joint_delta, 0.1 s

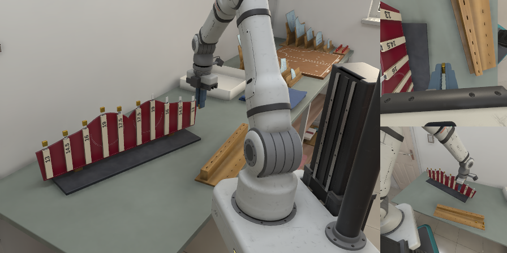R joints 88 29 103 0 48 -121, 78 -526 212, 0 0 -100, -55 84 0, 6. Torso joints 532. Base. Camera 461 682 768, -25 -85 -46, -97 26 4

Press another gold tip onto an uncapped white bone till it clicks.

R450490467502541566494 B500500500
